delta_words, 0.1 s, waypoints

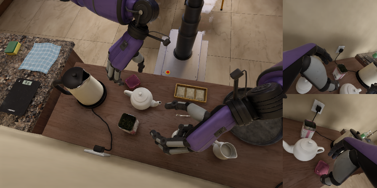R -134 697 407, 0 100 -1, -84 0 -54, 100, tips 26 19 218, 37 145 220, 7 145 220, -22 145 213, -48 148 191. L 28 593 128, -73 57 38, 44 -4 90, 99, tips 26 -19 217, 41 -145 219, 11 -145 219, -17 -70 115, -37 -68 104. Camera 787, -10 92 38, 99 11 0

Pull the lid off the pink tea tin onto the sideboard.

R up 34 tipaway 1 open 1t500499500i500500500m500500500r500500500l500500500 L down 2 tipaway 0t500500500i500500500m500499500r500500500l500499500
